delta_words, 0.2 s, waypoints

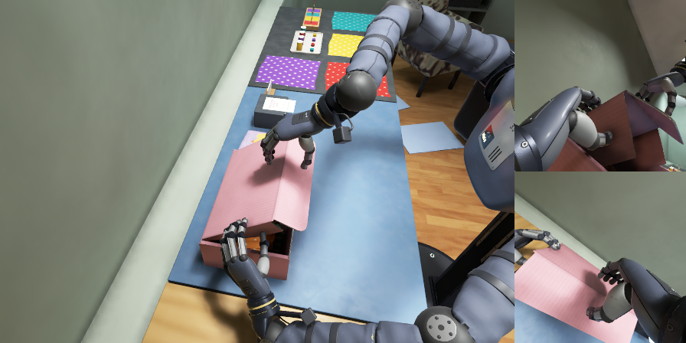R 66 525 516, -5 100 0, -98 -5 19, 62, tips 15 8 124, 21 85 125, 4 85 125, -13 86 122, -28 88 109. L -13 613 386, 8 -6 99, 68 73 -1, 50, tips 15 -15 124, 22 -79 125, 5 -81 126, -13 -84 122, -27 -82 109. Base. Camera 1588, 0 73 68, 100 1 0

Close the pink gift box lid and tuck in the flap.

R left 2 down 19 tipaway 0 close 1t499501499i500499500m500500500r500500500l500500500 L away 1 tipaway 0 close 3t500499500i500501500m500504499r500500500l500500500 B500500500
